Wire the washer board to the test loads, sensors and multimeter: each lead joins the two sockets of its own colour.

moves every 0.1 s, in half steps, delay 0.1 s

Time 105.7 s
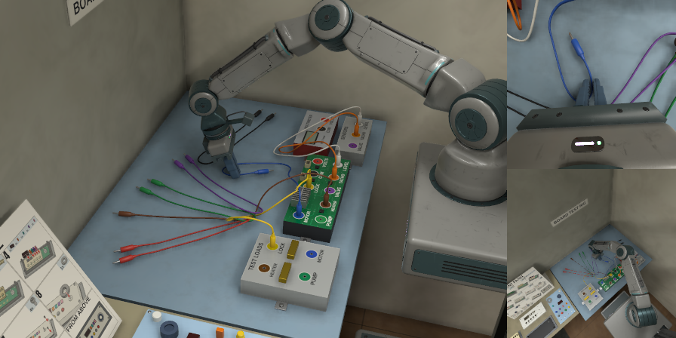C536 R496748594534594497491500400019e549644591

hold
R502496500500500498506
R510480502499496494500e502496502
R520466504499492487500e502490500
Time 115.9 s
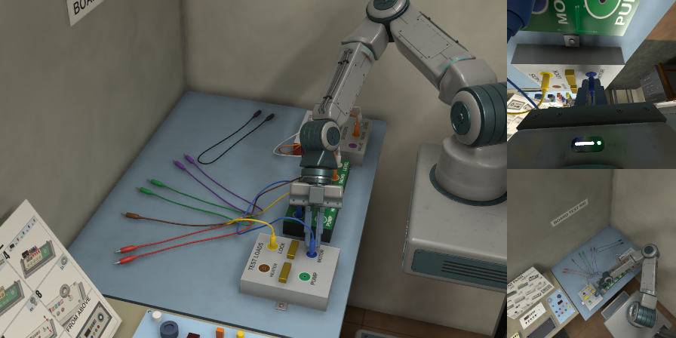C536 R537735512493576435599500490010e584648615

R500524500
hold
hold
R498508500
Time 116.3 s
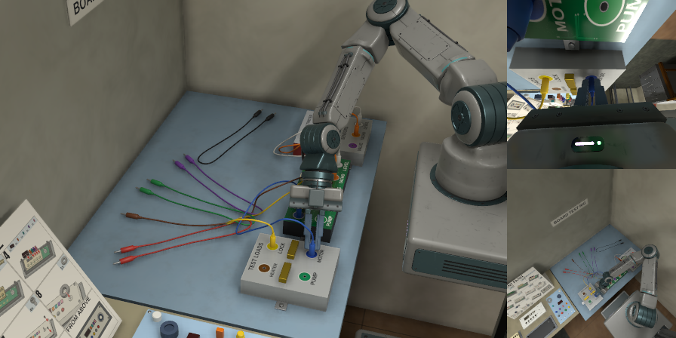C536 R537737512493575434599501490010e584650615

R498500500
R500498500
hold
hold
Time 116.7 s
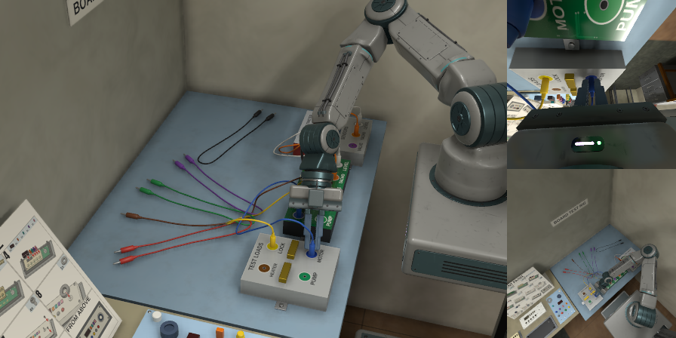C536 R537737512494576435599500490010e583649614

R500498500500500500512
hold
hold
hold
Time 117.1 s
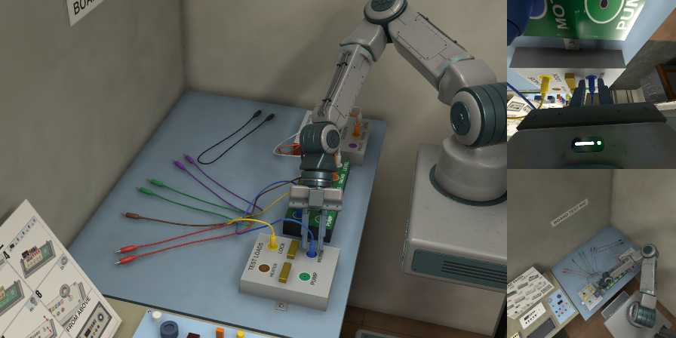C536 R537736512493576435599500490022e583648614

R501484506
R500458516e535486510
R501434533506500499500e549462511
R501422549515502499500
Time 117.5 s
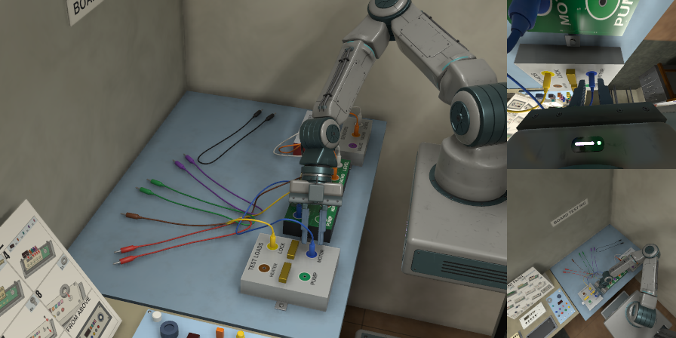C536 R537732514493576435599500490022e586647615

R497428567521506497500
R491448588526508495500
R483470603529508496500
R480488610530508494500e530448486
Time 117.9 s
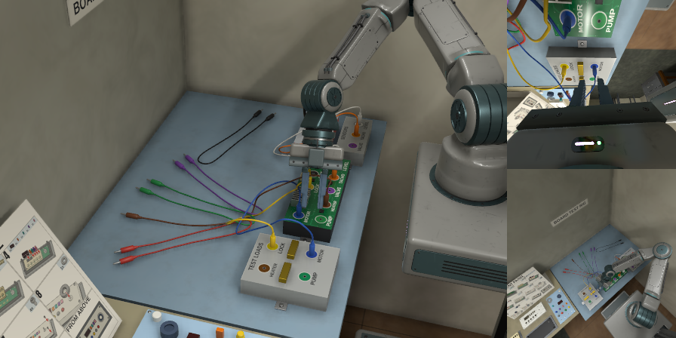C536 R537718528493585447599500486022e597630614

R479498612530508494500e516458483
R479502612532510495500e510458484
R479502612532510493500e500460482
R479502614532508493500e492464480
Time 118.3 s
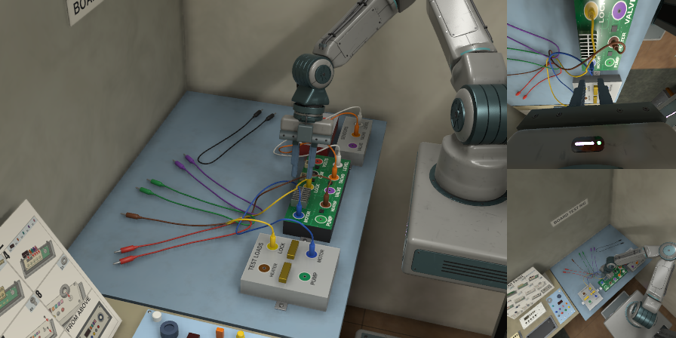C536 R532716552493595468598500480022e602620611

R477502614532508493500e486470480
R479506612532510493500e479476483
R479510612533510491500e470484485
R479514614533508491500e466492486
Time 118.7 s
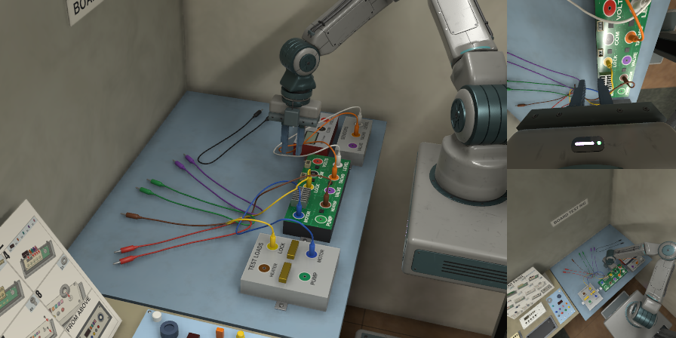C536 R528717576498600491596500473022e600614608

R477516612531508490500e461500489
R478518610531510490500e457508492
R478520610531510490500e452514494
R478520610531508488500e450520493
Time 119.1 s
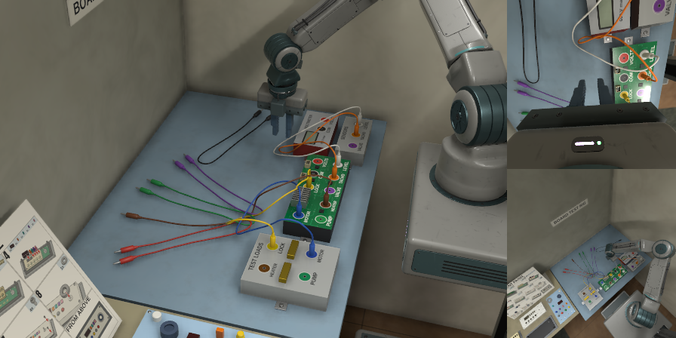C536 R523720600505599513594500467022e592613606

R478520610531508488500e448528495
R478520610531508488500e447534497
R478520610531508488500e446540496
R478522608532508487500e444548496
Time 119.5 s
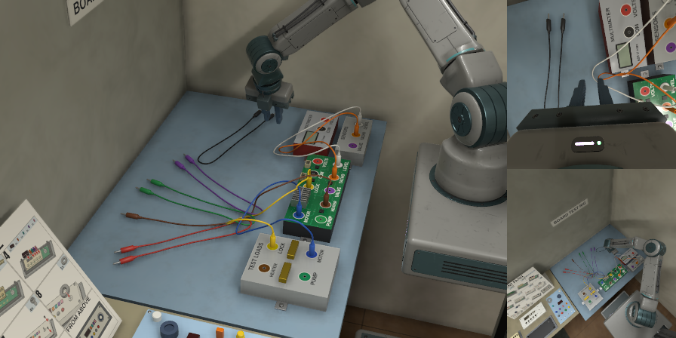C536 R519724624515593534592500461022e582619605

R479522606530508486500e442556495
R479522606530508486500e440564493
R479524606530508486500e439572489
R477526605530508486500e438584484
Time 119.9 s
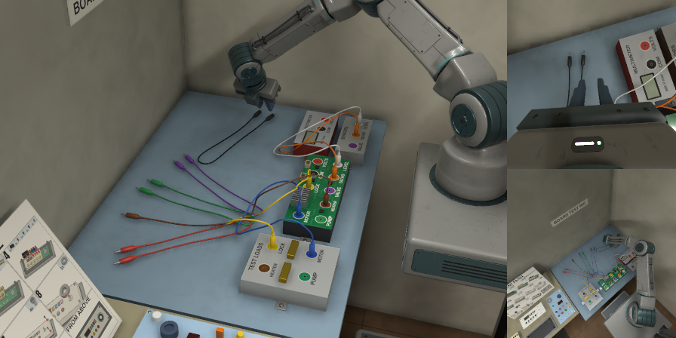C536 R514728648527581552589499455022e570631604

R479534594525508487500e440596483
R486546575523506489500e447604482
R489552549516504491500
R493552521509500496500
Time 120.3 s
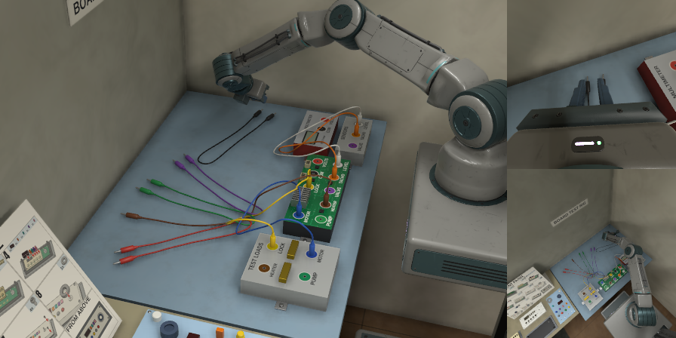C536 R510734668538568563586500449022e558650600

R499538504
R500520498
R500506500500500500500
hold
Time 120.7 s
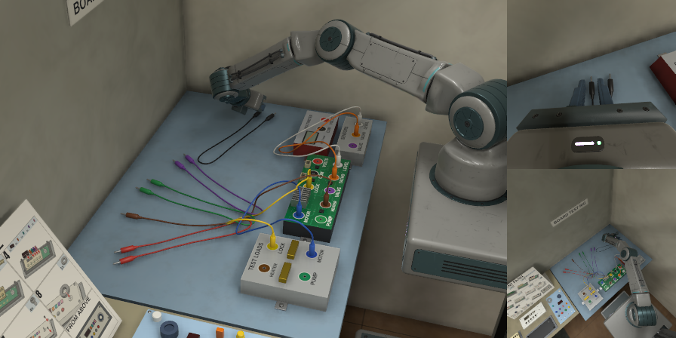C536 R510742670539564566586500449022e555659598

hold
R498516500
R498532500
R498532500
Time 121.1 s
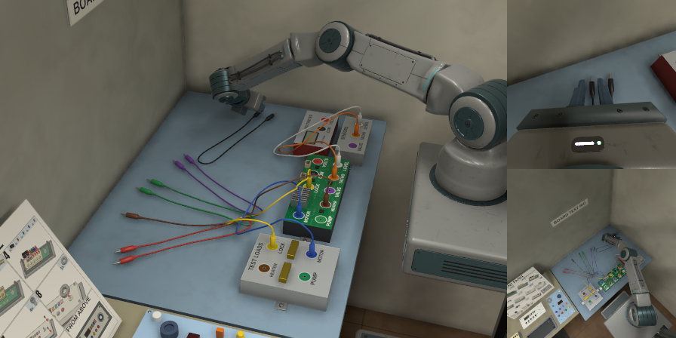C536 R510743670539564566586500449022e554661598

R498520500
hold
hold
hold
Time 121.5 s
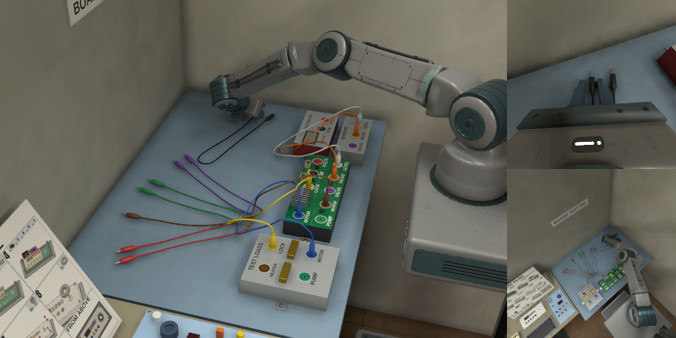C536 R509748670539564566586500449022e553665597

R500506500500500500478
hold
hold
hold
